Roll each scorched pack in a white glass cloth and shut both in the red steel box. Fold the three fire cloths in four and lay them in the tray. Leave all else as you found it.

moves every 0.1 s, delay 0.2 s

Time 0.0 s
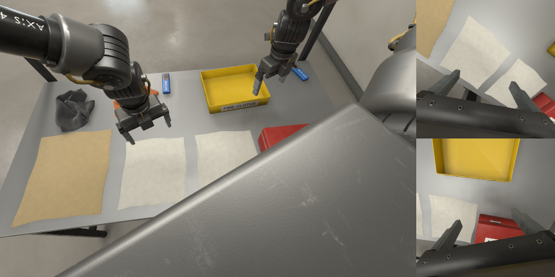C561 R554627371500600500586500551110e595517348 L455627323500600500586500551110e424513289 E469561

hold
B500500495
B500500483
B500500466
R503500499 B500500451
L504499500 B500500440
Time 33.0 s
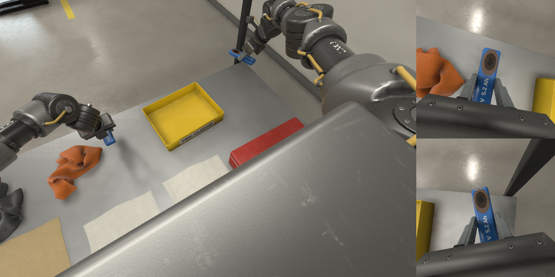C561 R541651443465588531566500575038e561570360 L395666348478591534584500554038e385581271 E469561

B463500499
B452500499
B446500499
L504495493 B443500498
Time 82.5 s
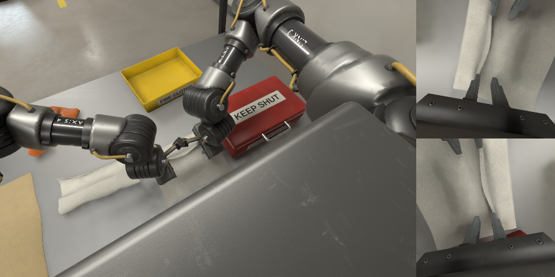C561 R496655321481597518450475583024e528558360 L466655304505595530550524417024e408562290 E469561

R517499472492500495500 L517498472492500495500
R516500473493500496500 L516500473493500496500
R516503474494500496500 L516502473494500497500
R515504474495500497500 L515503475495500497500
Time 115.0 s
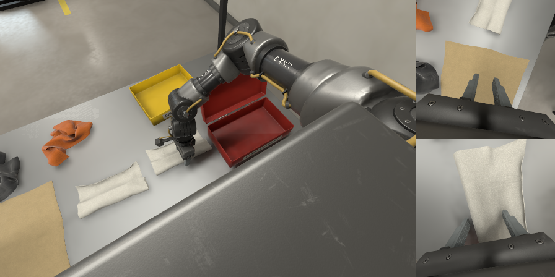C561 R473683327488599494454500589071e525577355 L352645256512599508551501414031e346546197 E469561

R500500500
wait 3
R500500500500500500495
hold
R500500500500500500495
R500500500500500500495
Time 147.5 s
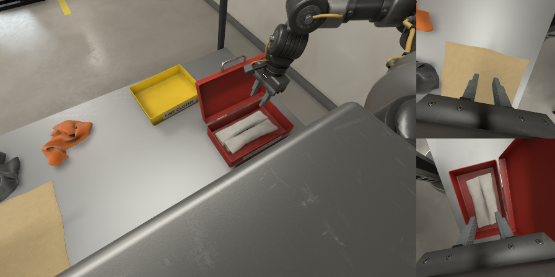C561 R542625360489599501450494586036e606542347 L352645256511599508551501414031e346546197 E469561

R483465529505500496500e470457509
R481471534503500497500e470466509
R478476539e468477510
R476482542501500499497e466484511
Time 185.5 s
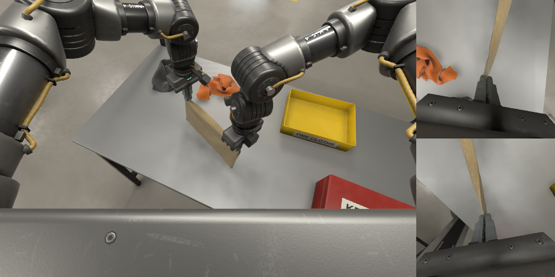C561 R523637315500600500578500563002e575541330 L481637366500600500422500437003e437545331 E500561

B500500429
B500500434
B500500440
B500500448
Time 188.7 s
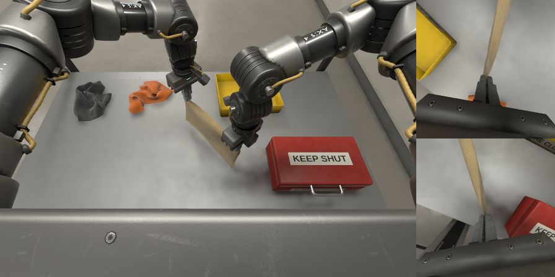C561 R523638315500600500578500563002e575542330 L481637366500600500422500437003e436545331 E500561

hold
R503500504500499500500 L500499501500499500500
R507500509500497500500 L501500504500496500500
R513500517501493501500 L502500507499493499500
R518500524501490501500 L503501510499491499500
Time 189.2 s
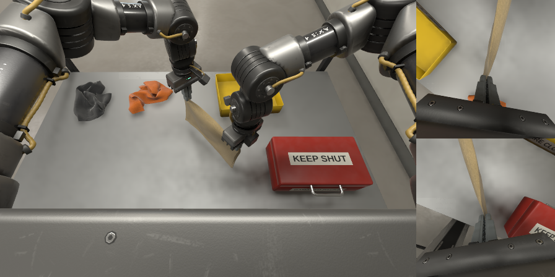C561 R524638316500600500577500564002e577541330 L481637367500600500423500436003e437545331 E500561

R522501530501489501500 L504501512499489499500
R523502532501489501500 L504502512499488499500
R524502534501488501500 L505503512499488499500
R524503535501488501500 L505504512500488499500
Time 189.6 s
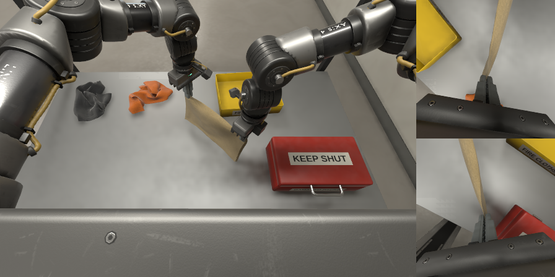C561 R532638327498600501567501574002e587541328 L482638371502600499433500426003e441547331 E500561

R524504538501488501500e519499494 L506505512500488499500
R523506537502489501500e515499495 L506506512500488499500
R518507530502489501500 L505507510499490499500
R512509519501491501500 L503510505499491499500
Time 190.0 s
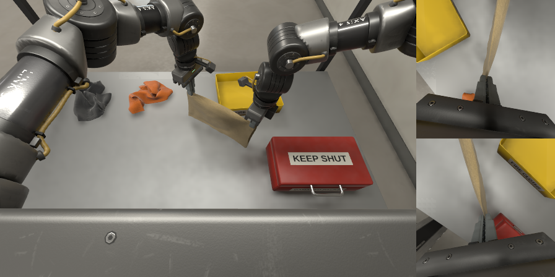C561 R541639341496600502554501584002e595541325 L484639376503600498446500416003e447550330 E500561

R503514504501494500500 L498514497500494499500
R495518492 L494518489
R490518484 L491518484
R489516481501500499500 L489516482501500500500
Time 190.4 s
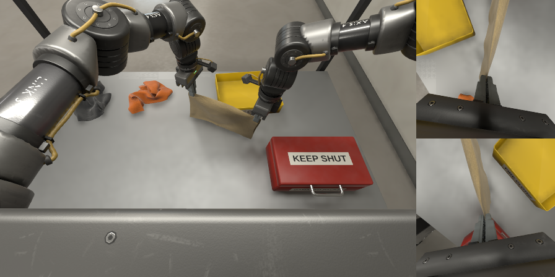C561 R543645345495600503547500588002e595544325 L484645375505600498454500411003e446555330 E500561

R490513479502500499500 L489513480502500499500
R490511479502500499500 L490511479502500499500
R490510479502500499500 L490509479502500498500
R489511480502500499500e487507504 L490510480502500498500
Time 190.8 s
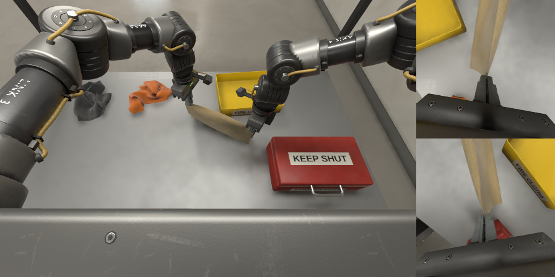C561 R540650338496600505547498588002e594548326 L481650369505600500454502411003e438557331 E500561

R490513481503500499500 L489514480503500498500e473508498
R490515482503499498500 L490516482
R491516482 L491516483503500499500
R491518482502500499500 L492518483503500499500
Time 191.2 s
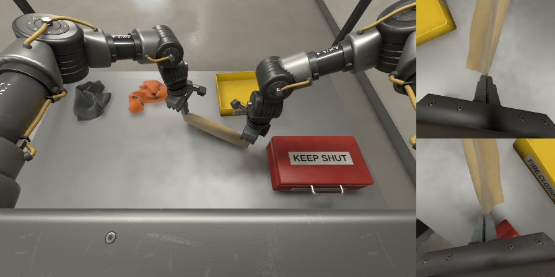C561 R535655330498600508546493588002e587553328 L476655361508600504454507412003e424561330 E500561

R492518483503500499500 L491518483503500499500
R491517483503500499500 L492517483502500498500
R491516483503500498500 L491516483502500498500
R491515484 L491515484502500498500
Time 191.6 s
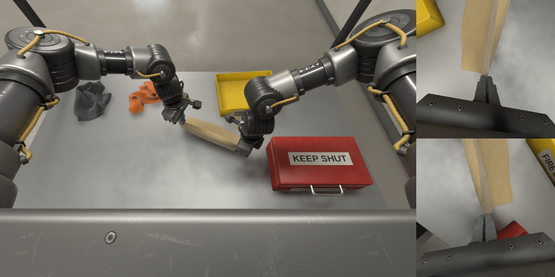C561 R532662323500599511546490588002e581560328 L473662354509599507454511412003e416566328 E500561

R492514484502500499500 L491514484502500499500
R492513484503500499500 L492514484502499499500
R492513483 L493513484502500499500
R492512483502500499500 L491512483502500499500
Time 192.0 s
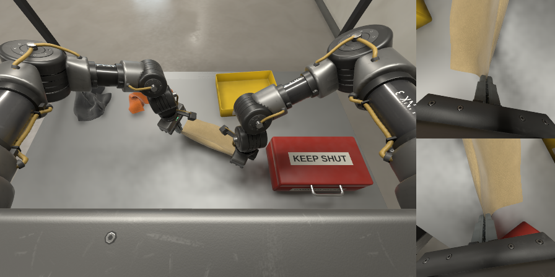C561 R529668317502599515546486588002e574566328 L470668348511599510454514412003e410570325 E500561

R492512484502500499500 L491511484502500499500
R492511484502500499500 L491512484502500499500
R492511485502500499500 L493512485502500499500
R493511486502500498500 L493511486502500499500
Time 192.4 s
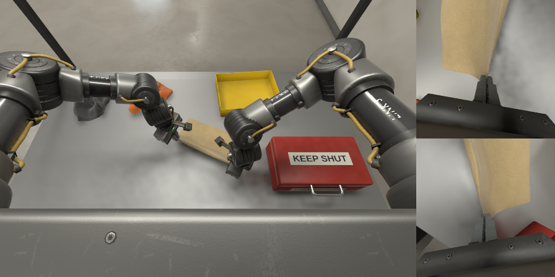C561 R526672311503599517546484587002e569571328 L467672342512599512454516413003e406573323 E500561

R493511487502500498500 L494511487502500499500
R494511488502500499500 L494510488502500499500
R494510489e485510495 L494510489
R496510491501500500500 L495510491501500499500
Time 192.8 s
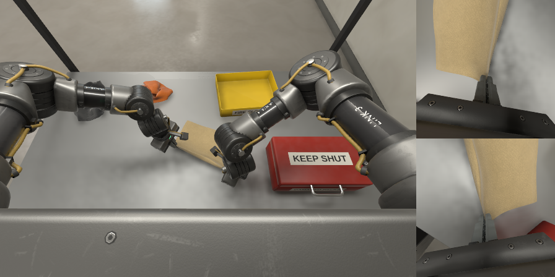C561 R522677305505598520545480587002e559578325 L464677336514598515455520413003e401578320 E500561

R496510492 L496510493
R497509494 L497510494
R498507495 L498507496
R499504497 L499504497
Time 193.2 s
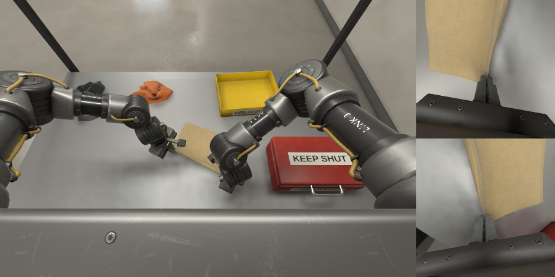C561 R521681302505598521545479587002e556582324 L462682333514598516455521413003e398581317 E500561

Le502499501
hold
R500500500
hold
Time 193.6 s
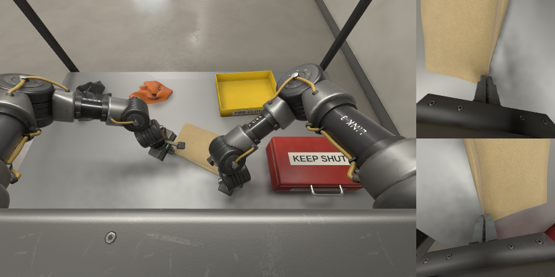C561 R521683301505598521545479587002e555583323 L462683332514598516455521413003e398582317 E500561

hold
R500500500500500500533 L500500500500500500533
hold
hold
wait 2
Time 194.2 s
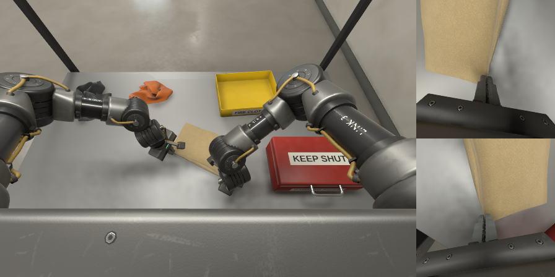C561 R521683301505598521546480587016e555583323 L461683332514598516455521413003e398582317 E500561

hold
hold
hold
hold
